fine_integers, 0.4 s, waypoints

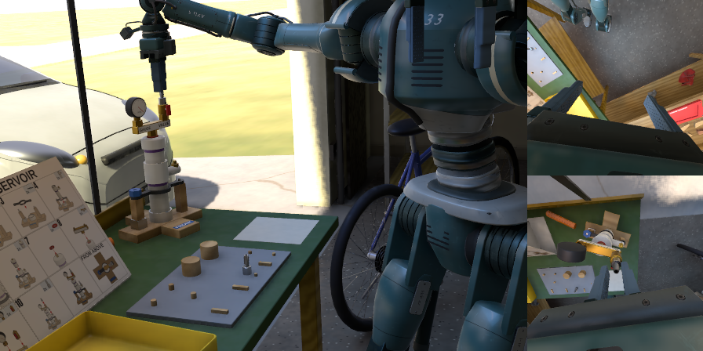R 361 -649 361, 1 0 -100, -63 -77 0, 22. L 300 292 482, 0 0 -100, 0 100 0, 110. Base. Camera 932 961 579, -45 -85 -26, -88 48 -6
36110,-64917,36110,29583,-10572,109,2245,30018,29204,48164,-29,31408,-12,11000,0,0,0

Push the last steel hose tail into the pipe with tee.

36150,-63800,39110,29583,-10600,163,2245,30063,29155,48191,-31,31407,-19,11000,-11,26,5
